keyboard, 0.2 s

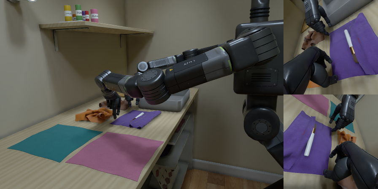R -55 342 1168, 1 100 0, -67 1 -74, 24, tips 15 20 124, 15 74 125, 6 43 74, -10 41 66, -21 39 60. L -135 347 1000, 0 100 -2, -14 -2 -99, 24, tips 15 -20 124, 15 -74 125, 6 -43 74, -10 -40 66, -21 -39 60. Base. Camera 1191, 0 24 97, 100 2 0

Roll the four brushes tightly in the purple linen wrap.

R> a6 f15 w1 q4 l1 x1 L> a5 f11 w4 e3
